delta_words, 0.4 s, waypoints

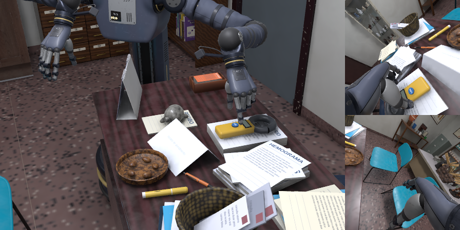R -366 554 1236, 0 100 0, -38 0 -93, 96, tips 15 -12 123, 21 106 124, 4 106 125, -13 107 122, -28 104 102. L 167 659 1108, 1 100 0, -22 1 98, 54, tips 15 1 124, 15 -92 126, 6 -44 75, -10 -40 66, -21 -39 60. Camera 1527, -2 51 86, 100 4 0

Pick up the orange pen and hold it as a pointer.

R near 1 L left 41 down 1 near 71 tipnear 1 cw 6 close 24t501483483i501516481m500500500r500499500l500500500
